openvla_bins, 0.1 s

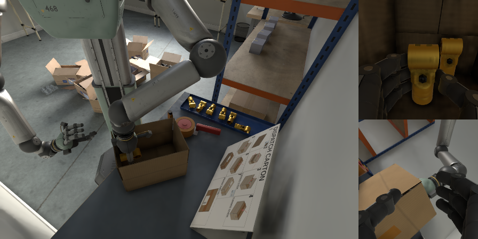R -396 55 803, 90 -36 -24, -34 -24 -91, 50, tips 0 -34 145, 23 33 146, 0 33 147, -23 33 147. L -209 144 794, -11 59 80, 29 79 -54, 26, tips 0 29 144, 23 -14 146, 0 -15 146, -23 -13 147. Base. Camera 776, 4 -69 -72

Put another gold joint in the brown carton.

128 128 128 128 128 128 102 128 128 128 128 128 128 128 128 128 128 128 128 126 138 138 128 128 128 23 128 128 128 128 128 128 128 128 128 128 128 128 128 128 128
